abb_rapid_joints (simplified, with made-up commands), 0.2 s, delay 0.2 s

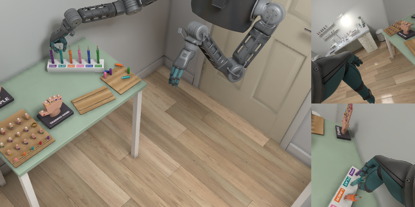R joints 13 45 14 74 20 -75 36, 499 -686 892, -6 8 -99, 55 -83 -10, 18, tips 15 31 124, 24 63 125, 6 63 125, -10 40 66. L joints 25 -9 -37 120 -16 -115 29, 459 -3 1068, 0 0 -100, -100 0 0, 96, tips 15 12 123, 21 -106 124, 4 -106 125, -13 -107 122. Torso joints 398. Base. Camera 1612 474 2301, -58 -29 -76, -52 85 7
T_ROB_R: MoveAbsJ [13.0,44.6,13.7,74.3,20.3,-75.0,36.0], v10, fine, tool0;
T_ROB_R: g_MoveTo 17.6;
T_ROB_R: Set_thumb [15.1,30.6,124.0];
T_ROB_R: Set_index [23.6,63.1,125.0];
T_ROB_R: Set_middle [6.4,63.2,125.5];
T_ROB_R: Set_ring [-10.0,40.4,65.9];
T_ROB_L: MoveAbsJ [25.3,-9.2,-36.8,119.6,-15.7,-114.7,28.6], v10, fine, tool0;
T_ROB_L: g_MoveTo 96.0;
T_ROB_L: Set_thumb [15.0,12.0,123.1];
T_ROB_L: Set_index [21.1,-105.7,124.2];
T_ROB_L: Set_middle [4.0,-106.2,125.3];
T_ROB_L: Set_ring [-12.6,-106.9,121.5];
Set_torso [397.5];
Set_base [0.0,0.0,0.0];

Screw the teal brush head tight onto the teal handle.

T_ROB_R: MoveAbsJ [13.4,44.3,13.8,73.9,20.0,-75.0,36.7], v10, fine, tool0;
T_ROB_R: g_MoveTo 9.3;
T_ROB_R: Set_thumb [15.1,34.5,125.0];
T_ROB_R: Set_index [23.6,59.1,126.0];
T_ROB_R: Set_middle [6.4,58.2,125.5];
T_ROB_R: Set_ring [-10.0,40.4,65.3];
Set_base [0.0,0.2,0.0];
